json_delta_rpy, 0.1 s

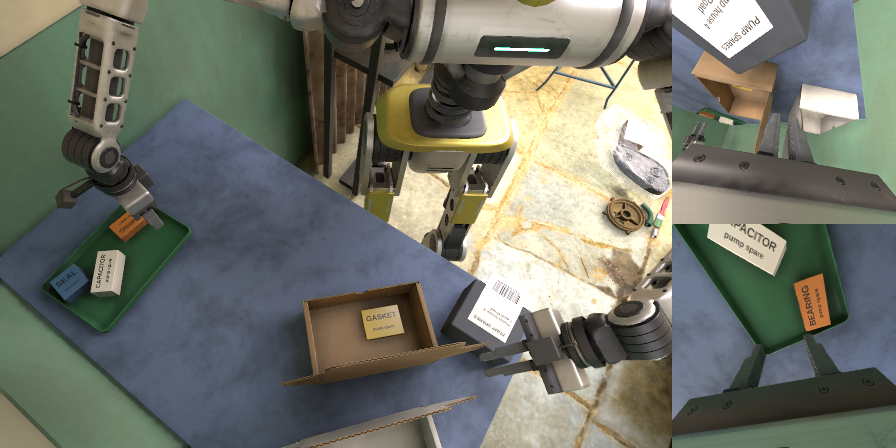R 188 -616 88, 0 1 -100, -70 -72 -1, 55. L 478 12 146, 13 -69 -71, 98 19 0, 12. Base. Camera 553 -257 802, -44 3 -90, 0 100 3

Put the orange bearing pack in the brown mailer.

{"right": {"position": {"x": -5.9, "y": -18.3, "z": -3.4}, "rotation": {"roll": -0.4, "pitch": -0.1, "yaw": 1.6}}}
